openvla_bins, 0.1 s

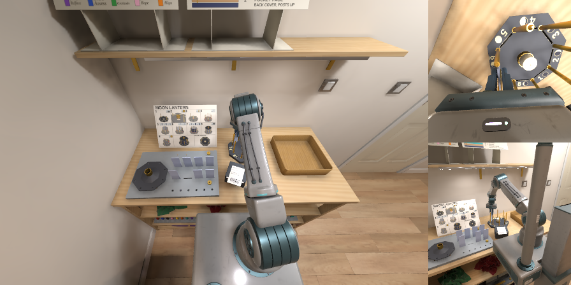R 159 -56 986, 0 66 75, 73 52 -46, 10. Base. Head -1 49. Camera 812, 0 -66 -75

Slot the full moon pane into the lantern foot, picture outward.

127 120 118 128 129 129 23 128 128 128 128 128
